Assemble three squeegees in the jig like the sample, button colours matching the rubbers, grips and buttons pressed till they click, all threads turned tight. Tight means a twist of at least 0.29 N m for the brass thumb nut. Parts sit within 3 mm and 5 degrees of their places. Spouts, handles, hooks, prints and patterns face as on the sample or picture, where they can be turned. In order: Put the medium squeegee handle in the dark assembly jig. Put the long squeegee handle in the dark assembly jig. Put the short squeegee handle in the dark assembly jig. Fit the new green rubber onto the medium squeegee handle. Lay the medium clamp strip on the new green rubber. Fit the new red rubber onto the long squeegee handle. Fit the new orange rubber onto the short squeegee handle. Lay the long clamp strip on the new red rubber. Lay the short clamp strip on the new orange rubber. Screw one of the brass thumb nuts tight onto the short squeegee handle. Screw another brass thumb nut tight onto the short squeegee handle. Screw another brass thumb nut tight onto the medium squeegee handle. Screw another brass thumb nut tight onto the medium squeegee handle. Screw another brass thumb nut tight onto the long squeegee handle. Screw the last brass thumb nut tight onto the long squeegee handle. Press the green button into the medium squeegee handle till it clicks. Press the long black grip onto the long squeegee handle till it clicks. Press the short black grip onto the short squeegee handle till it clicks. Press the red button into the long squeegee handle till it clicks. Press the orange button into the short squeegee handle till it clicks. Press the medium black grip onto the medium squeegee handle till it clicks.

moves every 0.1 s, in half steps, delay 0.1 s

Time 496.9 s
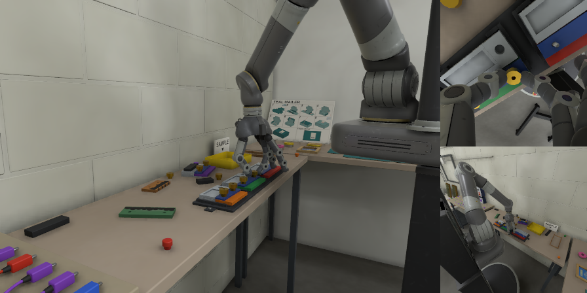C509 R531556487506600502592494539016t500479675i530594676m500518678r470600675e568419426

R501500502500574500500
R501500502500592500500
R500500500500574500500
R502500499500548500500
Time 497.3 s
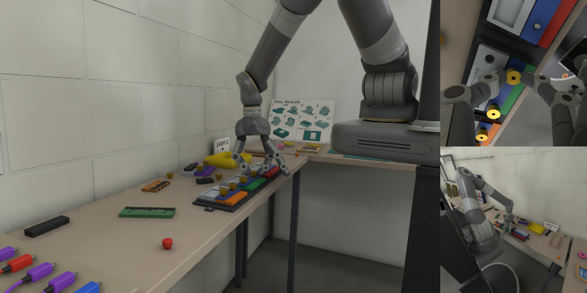C509 R531556487506600500599494485016t500479675i530594676m500518678r470600675e566426420

R501500502500530500500
R503500501500518500500
R503500501500510500500
hold
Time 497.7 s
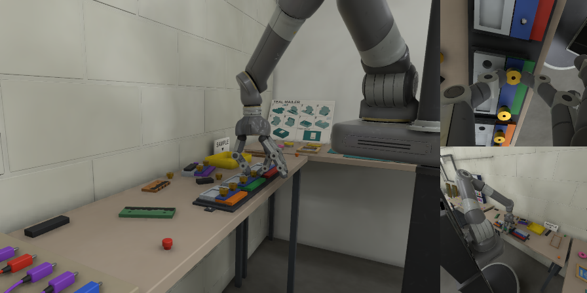C509 R531556487506600499594494467016t500479675i530594676m500518678r470600675e564429417

hold
Rt500514495m500477491
Rt500501500m500499500
Rt500499500m500501500
Rt500498500m500502500
Rt500497499m500503499
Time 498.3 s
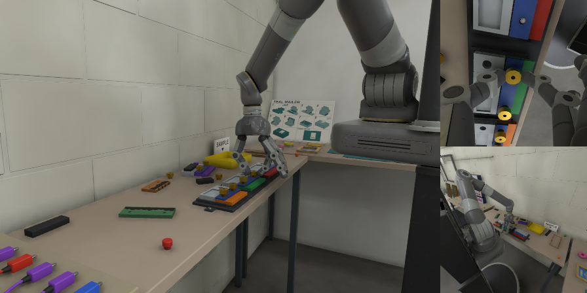C509 R531556487506600499594494466021t500476676i530594676m500521678r470600675e564429417

Rt500495500i500509496m500506500r500507496
R500500500t500495500i500516492r500515491
Ri500521488r500519487
Rt500499500i500519488m500501500r500516488
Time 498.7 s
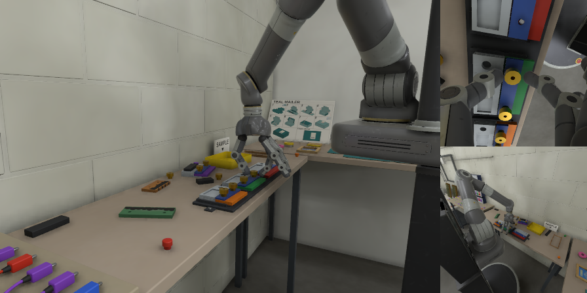C509 R531556487506600499594494466029t500472676i530602672m500525678r470606671e564429417

Ri500514490
Ri500508493r500506494
Ri500504496r500504497
Ri500503497
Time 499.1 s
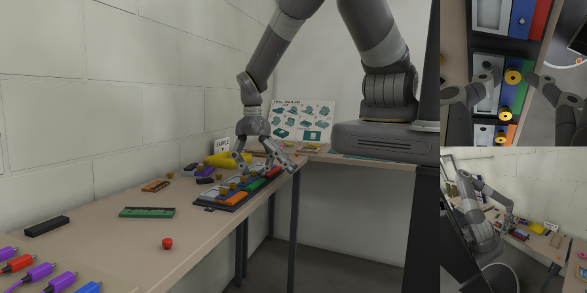C509 R531556487506600499594494466032t500471676i530622660m500526678r470622659e564429417

R500494500t500499500m500502500
R500482500
R497474502500492500500m500501500
R490472506498480501500i500504496
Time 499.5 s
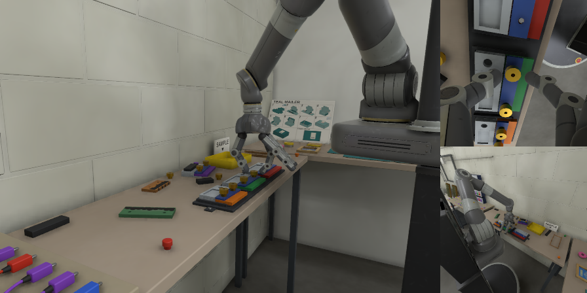C509 R531554487506600498594494466034t500471676i530622660m500527678r470624657e565428417

R477476513499460503500i500504496
R466484517499440503500
R460492518498426501500i500503497
R455498521501418502500
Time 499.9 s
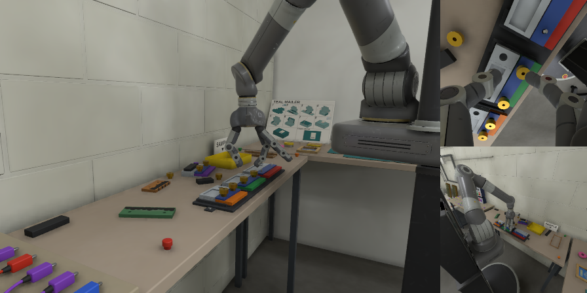C509 R525549489505600499600495502034t500470676i530622660m500528678r470624657e567422422

R453500522501414502500
R455498521501414502500
R453500522501414502500e485490546
R453500522500414500500i500503497e484494544
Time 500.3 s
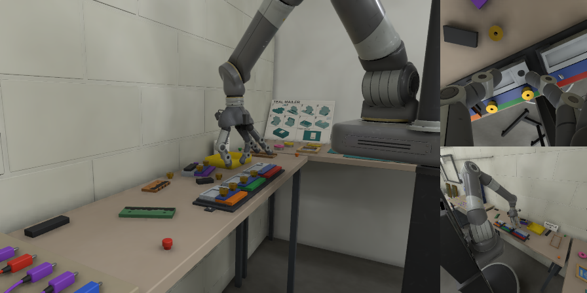C509 R515549495503600503577496564034t500470676i530621660m500528678r470624657e564418434

R455502521500416500500e485496546
R457504522500420500500
R464512518502432499500i500503497
R475522512503450501500
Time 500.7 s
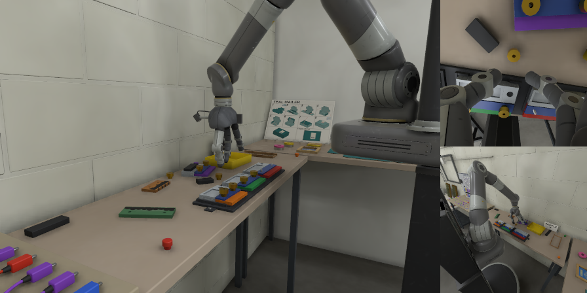C509 R505550499502600504525495597034t500470676i530620661m500528678r470624657e560418444

R485528506501470502500
R495528503i500503497
R500522500
Ri500503497
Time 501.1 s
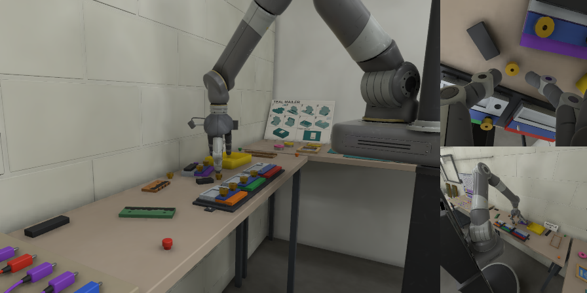C509 R502556501501600505505495600034t500470676i530618663m500528678r470624657e556420448

R500500500500500500500i500507494
hold
Ri500508493
R503506501i500503497
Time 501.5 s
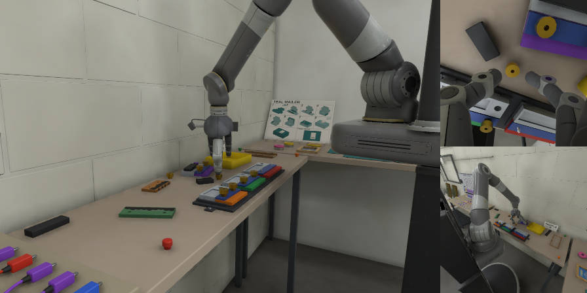C509 R502556501501600505505495600034t500470676i530623659m500528678r470624657e555421448

R503516501
R503524501
R501528502
R503522501
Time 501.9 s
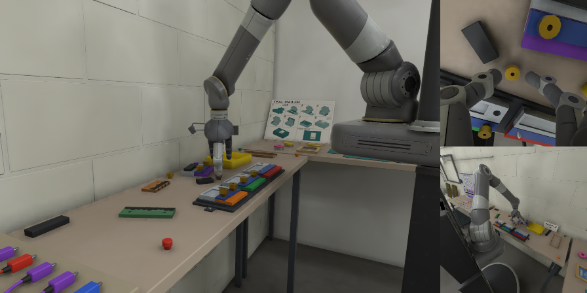C509 R502560501501600505505495600034t500470676i530625657m500528678r470624657e554422449

hold
R500500500
hold
hold
Rt500505500m500495500
